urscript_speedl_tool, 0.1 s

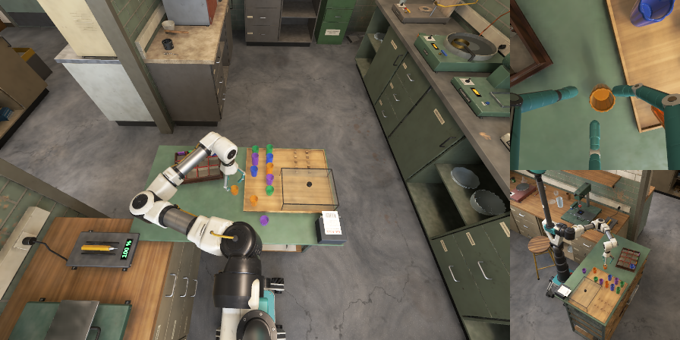R -120 958 512, 0 100 1, 66 1 -75, 56, tips 0 -34 199, 30 17 200, -30 17 199. Base. Head -88 58. Camera 1050, 0 85 52, 100 0 0

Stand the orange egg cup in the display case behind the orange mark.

speedl(in_tool([-0.004, 0.010, 0.010, 0.00, 0.00, 0.00]), a=5)
rq_move(173)
set_thumb([0.000, 0.000, 0.000])
set_index([0.000, 0.000, 0.000])
set_middle([0.000, 0.000, 0.000])
set_base([0.000, 0.000, 0.00])
set_head([0.00, 0.00])
